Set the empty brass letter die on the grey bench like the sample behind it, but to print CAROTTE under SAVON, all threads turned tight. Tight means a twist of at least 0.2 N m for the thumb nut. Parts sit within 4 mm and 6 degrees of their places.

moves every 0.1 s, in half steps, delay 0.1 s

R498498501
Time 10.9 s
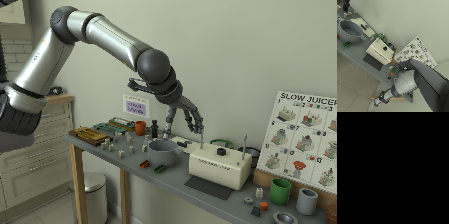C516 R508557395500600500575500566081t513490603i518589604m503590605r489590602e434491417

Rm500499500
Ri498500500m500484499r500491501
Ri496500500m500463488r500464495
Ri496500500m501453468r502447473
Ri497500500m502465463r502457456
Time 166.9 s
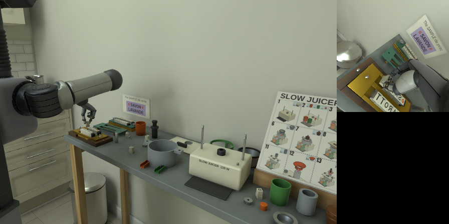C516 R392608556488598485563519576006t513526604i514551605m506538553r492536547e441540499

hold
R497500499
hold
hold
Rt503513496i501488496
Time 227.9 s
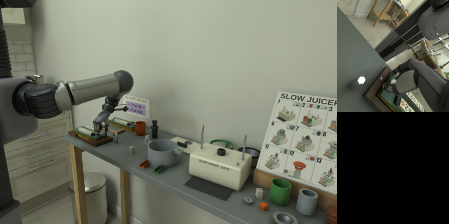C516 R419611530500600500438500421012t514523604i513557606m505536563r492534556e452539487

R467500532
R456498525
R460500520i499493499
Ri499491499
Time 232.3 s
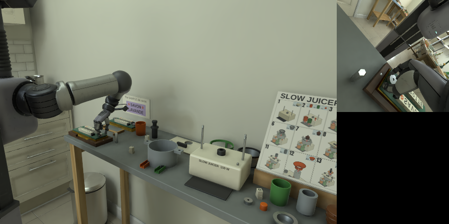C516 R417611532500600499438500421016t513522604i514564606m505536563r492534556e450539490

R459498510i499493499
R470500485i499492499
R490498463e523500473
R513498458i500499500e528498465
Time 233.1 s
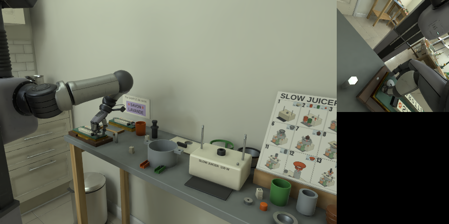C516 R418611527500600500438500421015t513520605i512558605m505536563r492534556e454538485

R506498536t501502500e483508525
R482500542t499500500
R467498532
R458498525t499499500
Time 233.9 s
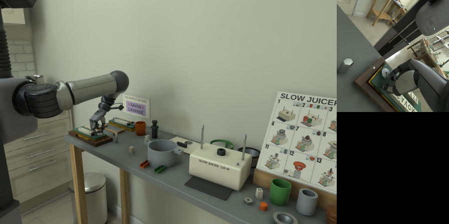C516 R412612535500600500438500421013t513521604i512556605m505536563r492534556e448540492

Ri500501500
hold
R495498491i500501500
R491498473
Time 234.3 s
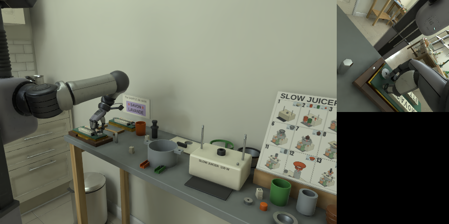C516 R412612534500600500438500421013t513521604i513557605m505536563r492534556e448539492

R497498461
R513498458
R529498467
R538500475t505505500
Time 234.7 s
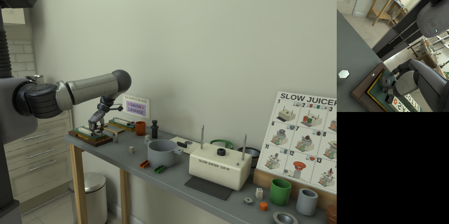C516 R414611529500600501438501421020t508514605i513557605m505536563r492534556e452538487

R535500490t506509499
R525498517t504508499
R504498537t501502500
R482498542t499499500
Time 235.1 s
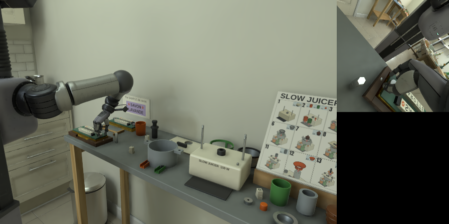C516 R419611530500600500438500421012t514523604i513557605m505536563r492534556e452538487

R467500532
R458498525t499499500
R459500510i499492499e491504511
R470500485i500491499e508500491
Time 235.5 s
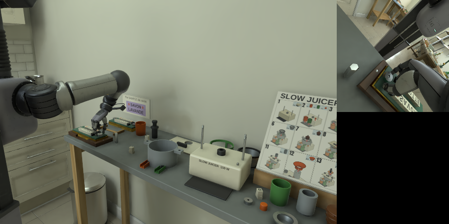C516 R413611534500600500438500421014t513521604i512560605m505536563r492534556e449539492

R490500463i500496500
R513498458i500500501
R530498465i500501500
R538498475t505505500i500501500
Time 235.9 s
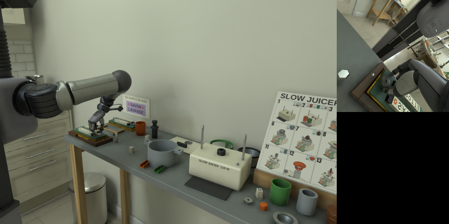C516 R414612529500600501438501421020t507514605i513557606m505536563r492534556e452538487

R535498490t507508500
R525498517t506508499
R506498536t501502500
R482500542
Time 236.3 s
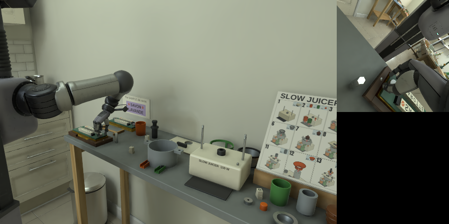C516 R419611530500600500438500421012t514522604i513557606m505536563r492534556e452539487

R467498532t498499500
R458498525t499499500
R459500510i499492499
R470500485i500491498
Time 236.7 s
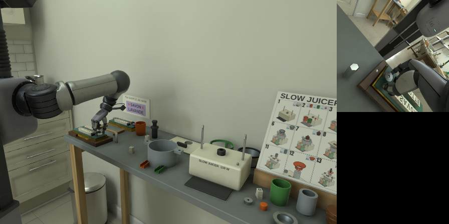C516 R413612534500600500438500421014t513521605i513560606m505536563r492534556e449539492

R490498463i500496499
R513496458i499500500
R528498465i500502501
R538500475i500501500e523502469
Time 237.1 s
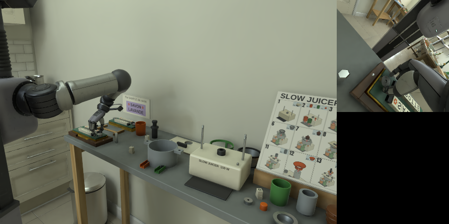C516 R414611529500600501438501421020t507514605i512557605m505536563r492534556e452538487

R535498490t506508499e515510482
R525498517t505509499e497508505
R506498536t501502500e483508525
R482500542
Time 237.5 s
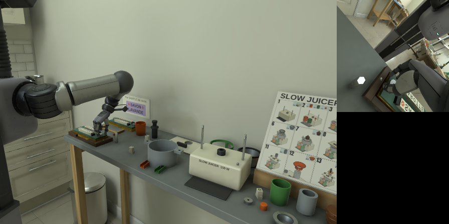C516 R419612530500600500438500421012t514523604i513557605m505536563r492534556e453539487

R467498532
R458498525
R459500510i499492499
R470500485i499491499
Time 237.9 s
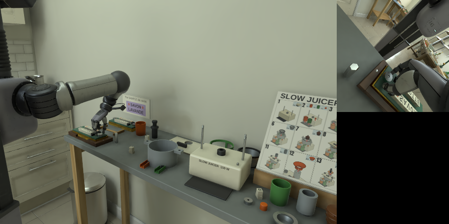C516 R413611534500600500438500421014t513521605i513560605m505536563r492534556e449539491

R490498463i500496500
R513498456i500499500
R530498465i500501500
R538500475
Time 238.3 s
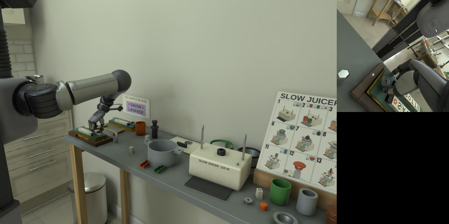C516 R414611529500600500438501421019t507515605i513556605m505536563r492534556e452538487

R535498492t507508499i500501500
R525498517t504507499
R506498536t501502500
R482500542t499499500
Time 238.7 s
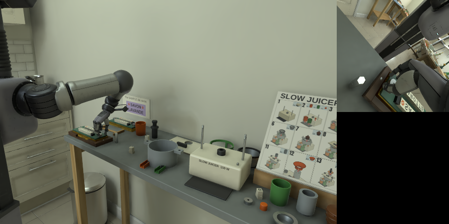C516 R419611530500600500438500421012t514522604i513557605m505536563r492534556e452538487

R467500532
R456498525
R460500520i499492499
R477500512i500491499
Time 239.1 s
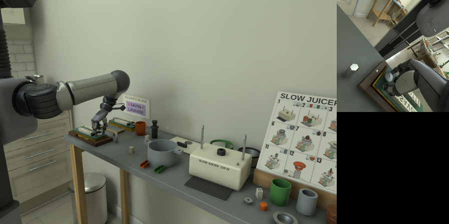C516 R413611534500600500439500421014t513521604i513560606m505536563r492534556e448539492

Ri500496499
Ri499500500
Ri500501500
hold
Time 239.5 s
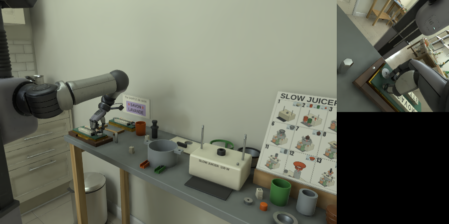C516 R412612535500600500438500421013t513521604i512557605m505536563r492534556e448539492

R497486499t500491500i500510500
R499466498500502500500t500490500i500511500e507488489
R518444492500514500500e523482469
R549430483500536500500i500503500
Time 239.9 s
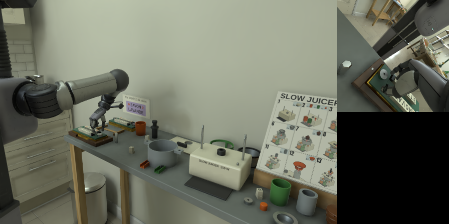C516 R413607535500600500436500423027t513512604i513567605m505536563r492534556e449537490

R576426476500556500500
R588426473500564500500
R578434476500558500500
R559450480500546500500
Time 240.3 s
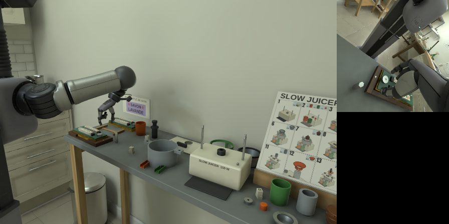C516 R428594530500600500414500449028t513511604i513568605m505536563r492534556e459533475

R536468488500530500500
R517484494
hold
hold
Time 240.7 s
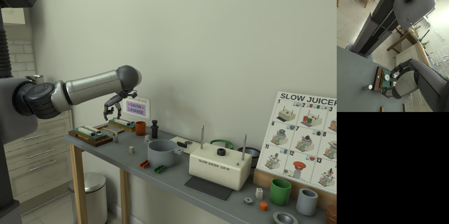C516 R433590529500600500408500461028t513511604i513568605m505536563r492534556e461532470

hold
B500499500
B499494496
B497484489
B495471481
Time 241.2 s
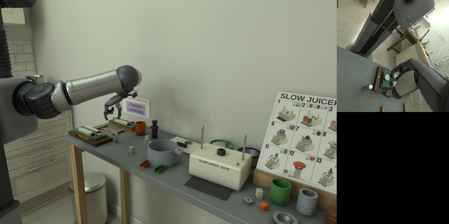C516 R434590528500600500408500462028t513511604i513568605m505536563r492534556e464532467

R504500494500500500500 B492460474
B490451468
B488444463
B487439460
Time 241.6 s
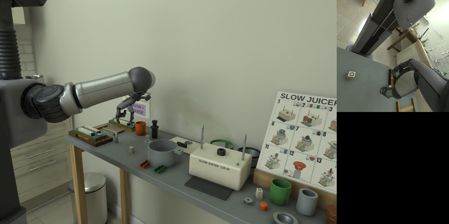C516 R457590512500600500405500469028t513511604i513568605m505536563r492534556e483532446

B487436458
B487435457
B486436457
B487440460
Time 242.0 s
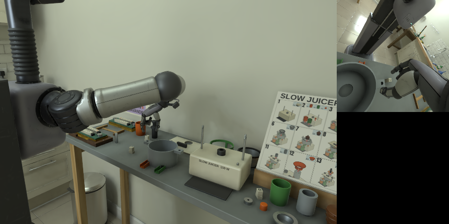C516 R489591483500600500402500482028t513511604i513568605m505536563r492534556e507532415

B489446464
R494496502 B491454469
B493464476
B495475483
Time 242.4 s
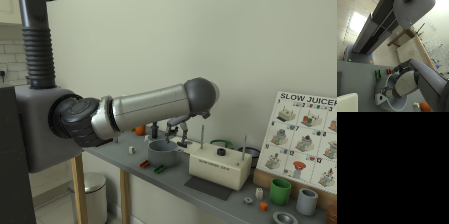C516 R512590457500600500400500492028t513511604i513568605m505536563r492534556e521532391

B497487491
hold
hold
hold
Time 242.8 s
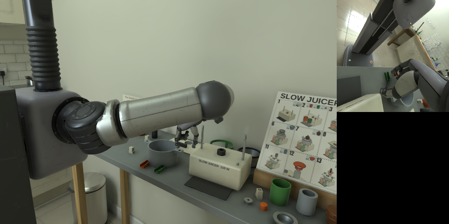C516 R516590451500600500400500494028t513511604i513568605m505536563r492534556e523532386

hold
hold
hold
hold
